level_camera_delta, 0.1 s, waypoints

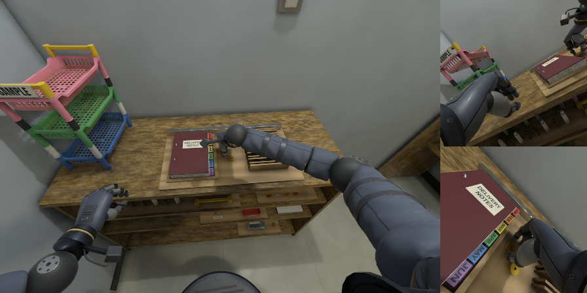R 11 587 491, 0 100 0, -26 0 97, 13, tips 15 27 124, 15 67 126, 6 43 74, -10 40 66, -21 39 60. L -292 511 241, 7 82 57, 7 56 -82, 8, tips 15 -35 124, 21 -58 126, 4 -58 125, -12 -59 122, -28 -61 109. Base. Head -8 48. Camera 612, 0 75 66, 100 0 0

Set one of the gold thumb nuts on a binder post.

R500500500500498500493t500505500i501493500m500500500r500500500l500500500 L500499501500501500500t500500500i500501499m500500500r500499500l500500500 B500500500 E500499
